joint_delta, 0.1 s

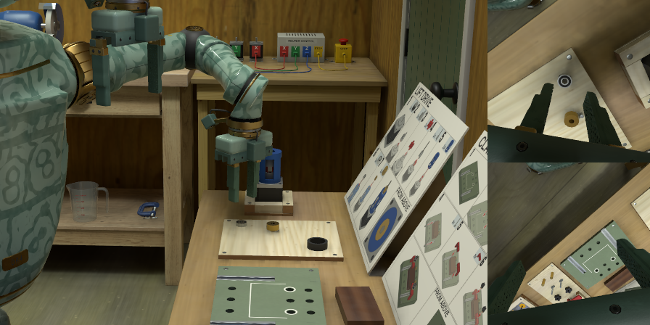R joints 141 9 -92 87 -91 118 -140, 412 16 338, 0 0 -100, 0 100 0, 110. L joints -41 97 46 125 121 -99 56, 386 383 74, -2 0 -100, 27 96 -1, 38. Torso joints 245. Base. Camera 1180 -915 565, -50 82 -27, 85 52 1

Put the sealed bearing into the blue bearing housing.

R500500500500500500500500 L476517486504459554494500 B500500500
